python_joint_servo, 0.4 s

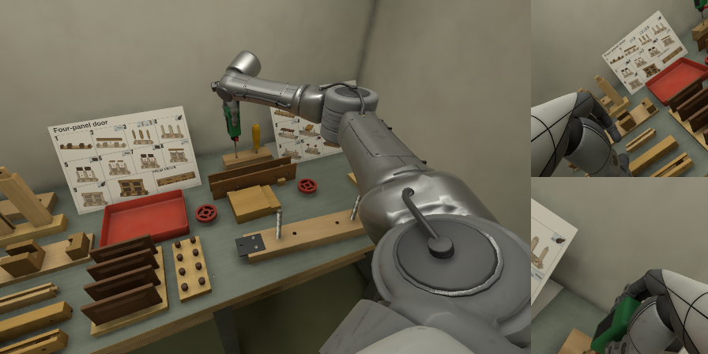R joints 66 60 -61 63 62 -58 45, 828 -508 1036, 1 5 -100, 93 -36 -1, 36, tips 14 24 133, 27 75 135, 7 77 135, -12 70 132. L joints 59 78 -50 135 64 -69 55, 575 239 1117, 0 0 -100, -94 34 0, 8, tips 17 -33 123, 18 -68 123, 6 -47 80, -11 -43 71. Torso joints 768. Base. Head -41 40. Camera 121 -56 1476, 58 -50 -65, -65 -76 0
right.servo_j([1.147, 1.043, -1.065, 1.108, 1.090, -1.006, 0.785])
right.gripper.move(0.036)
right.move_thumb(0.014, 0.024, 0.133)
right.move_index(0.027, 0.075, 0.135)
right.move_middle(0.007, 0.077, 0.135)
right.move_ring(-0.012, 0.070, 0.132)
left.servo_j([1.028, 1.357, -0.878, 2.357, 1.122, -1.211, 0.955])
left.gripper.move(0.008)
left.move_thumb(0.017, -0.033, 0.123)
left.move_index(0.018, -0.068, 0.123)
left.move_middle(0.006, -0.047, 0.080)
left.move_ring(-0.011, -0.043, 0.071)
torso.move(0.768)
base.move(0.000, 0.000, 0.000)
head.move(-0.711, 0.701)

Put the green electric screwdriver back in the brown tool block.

right.servo_j([1.120, 1.029, -1.066, 1.099, 1.072, -0.979, 0.795])
right.gripper.move(0.021)
right.move_thumb(0.010, 0.058, 0.122)
right.move_index(0.023, 0.054, 0.129)
right.move_middle(0.006, 0.066, 0.132)
right.move_ring(-0.011, 0.067, 0.131)
base.move(0.000, 0.000, 0.001)
head.move(-0.708, 0.701)
